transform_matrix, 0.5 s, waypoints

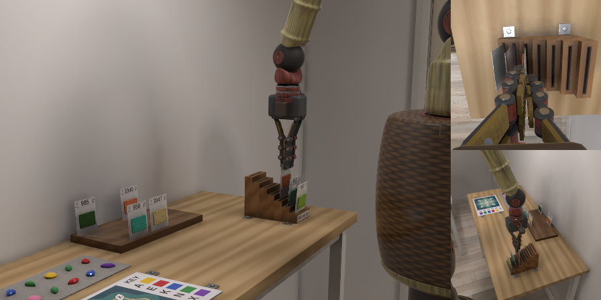R 517 -96 953, 0 0 -100, 99 12 0, 0. Camera -361 1386 1268, 58 -80 -16, -81 -59 1
matrix: -0.124 0.992 -0.003 0.517 0.992 0.124 -0.001 -0.096 0.000 -0.003 -1.000 0.953; gripper: 0.000

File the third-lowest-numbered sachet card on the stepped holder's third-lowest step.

matrix: -0.123 0.992 -0.001 0.517 0.992 0.123 -0.006 -0.096 -0.006 -0.002 -1.000 0.931; gripper: 0.015
